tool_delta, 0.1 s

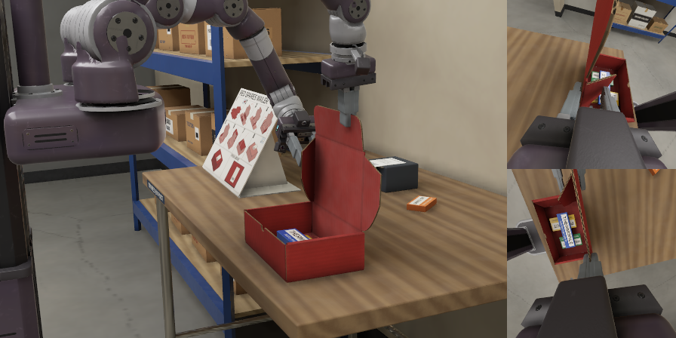R 182 200 1280, 3 98 20, 94 -9 32, 2. L 120 310 1429, 24 53 -81, -95 -4 -30, 38. Base. Camera 494, -1 23 97, 100 3 0

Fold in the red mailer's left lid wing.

R501500501500500500498 L504494505498501501496 B500500500
